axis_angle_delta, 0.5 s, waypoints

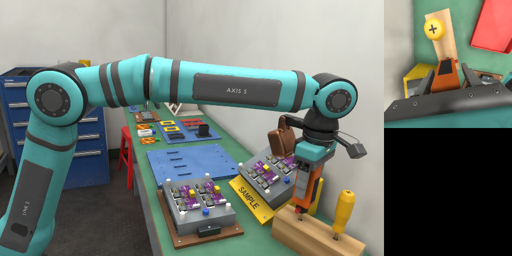R 423 -673 150, 0 1 -100, -95 31 0, 64. Base. Camera -185 -689 497, 82 45 -36, 49 -87 3

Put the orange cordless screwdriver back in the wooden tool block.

position: 0.0 0.0 6.8; rotation: -0.79 0.61 0.02 0.2
base: 0.0 0.0 0.0
